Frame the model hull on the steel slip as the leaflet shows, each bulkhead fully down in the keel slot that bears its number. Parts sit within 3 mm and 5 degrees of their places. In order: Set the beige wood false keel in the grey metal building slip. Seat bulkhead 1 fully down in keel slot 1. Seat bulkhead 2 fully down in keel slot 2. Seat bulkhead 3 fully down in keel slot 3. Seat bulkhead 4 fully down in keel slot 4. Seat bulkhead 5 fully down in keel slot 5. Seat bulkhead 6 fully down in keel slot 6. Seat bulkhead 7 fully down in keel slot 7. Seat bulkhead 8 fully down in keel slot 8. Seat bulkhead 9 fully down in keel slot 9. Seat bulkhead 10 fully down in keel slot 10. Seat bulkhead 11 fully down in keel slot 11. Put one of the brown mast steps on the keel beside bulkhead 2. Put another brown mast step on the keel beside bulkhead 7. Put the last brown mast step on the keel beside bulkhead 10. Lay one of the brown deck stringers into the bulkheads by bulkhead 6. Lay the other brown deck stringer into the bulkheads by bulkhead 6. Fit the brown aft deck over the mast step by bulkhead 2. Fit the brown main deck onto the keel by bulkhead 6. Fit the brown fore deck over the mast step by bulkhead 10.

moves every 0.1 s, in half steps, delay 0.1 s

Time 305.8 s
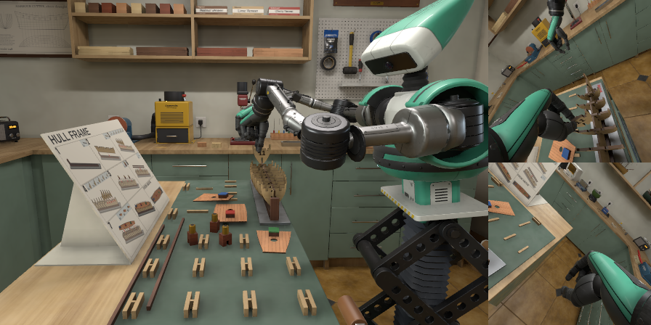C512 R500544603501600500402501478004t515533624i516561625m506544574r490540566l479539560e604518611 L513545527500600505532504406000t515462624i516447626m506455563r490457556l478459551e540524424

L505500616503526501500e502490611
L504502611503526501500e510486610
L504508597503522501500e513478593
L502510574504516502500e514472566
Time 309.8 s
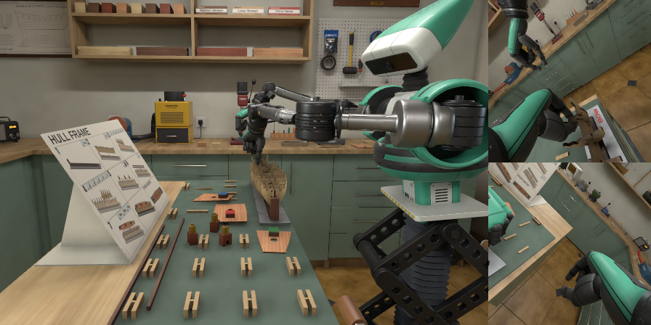C512 R500544603501600500402501478004t515533624i516561625m506544574r490540566l479539560e604518611 L514562555501600506513506401000t515461624i516447626m506455563r490457556l478459551e542517449

hold
hold
L502506499
L502504499
L502500499
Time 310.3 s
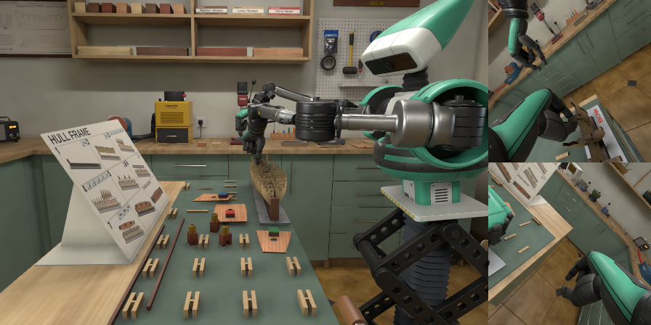C512 R500544603501600500402501478004t515533624i516561625m506544574r490540566l479539560e604518611 L514562555501600506513506401000t515461624i516447626m506455563r490457556l478459551e542517449

L502496499499500503500
L503490501501500504500
L503486501500500507500
L504484499501500509500
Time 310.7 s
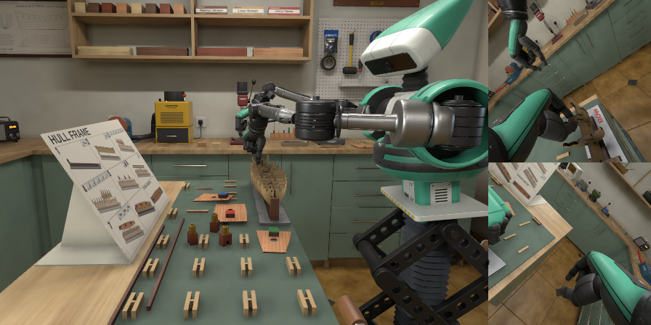C512 R500544603501600500402501478004t515533624i516561625m506544574r490540566l479539560e604519611 L514561555500600506513506401000t515461624i516447626m506455563r490457556l478459551e542516448

L503484498502500510500
L503486498502500510500
L504486499500500510500
L504486499500500510500
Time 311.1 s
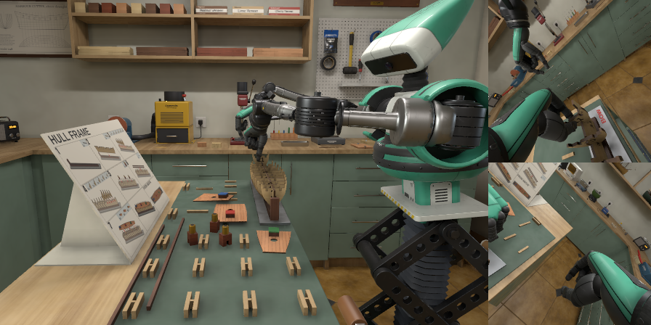C512 R500544603501600500402501478004t515533624i516561625m506544574r490540566l479539560e604518611 L515558555492599507512508401000t515461624i516447626m506455563r490457556l478459551e541513446

L504486499501500509500
L502490499500500507500
L502492499501500504500
hold
